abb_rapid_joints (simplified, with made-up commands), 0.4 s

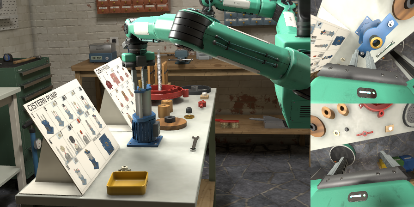R joints 7 115 9 101 -63 100 -166, 432 -546 321, 0 0 -100, 0 -100 0, 110. L joints 115 21 -105 81 -66 88 -3, 641 73 233, 0 0 -100, -86 -51 0, 23. Torso joints 579. Base. Camera 294 1576 521, 19 -96 -23, -98 -18 -4
T_ROB_R: MoveAbsJ [6.6,114.7,8.8,100.7,-62.5,99.7,-166.5], v10, fine, tool0;
T_ROB_R: g_MoveTo 110.0;
T_ROB_L: MoveAbsJ [115.2,20.7,-105.4,80.9,-66.2,88.2,-2.8], v10, fine, tool0;
T_ROB_L: g_MoveTo 23.1;
Set_torso [578.9];
Set_base [0.0,0.0,0.0];

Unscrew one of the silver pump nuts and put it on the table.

T_ROB_R: MoveAbsJ [6.7,114.7,8.7,100.7,-62.5,99.7,-166.5], v10, fine, tool0;
T_ROB_L: MoveAbsJ [111.4,21.5,-99.6,81.0,-70.5,91.7,-56.3], v60, fine, tool0;
